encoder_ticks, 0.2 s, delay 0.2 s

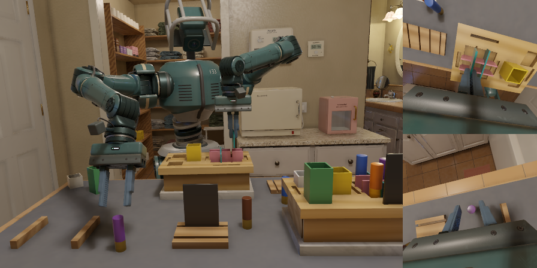R joints 98 42 -113 64 -100 56 52, 670 -388 122, 46 -19 -87, -40 -92 -1, 41. L joints 112 11 -108 89 -67 77 49, 444 -6 187, 0 0 -100, -40 -92 0, 3. Torso joints 437. Base. Camera 1280 -405 365, -93 32 -18, 34 94 -4
3161,2527,757,2771,911,2681,2641,41,3324,2174,818,3064,1280,2929,2606,3,437,0,0,2048

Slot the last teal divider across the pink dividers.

3161,2527,757,2771,911,2681,2641,41,3314,2162,815,3066,1273,2917,2619,0,437,0,0,2048
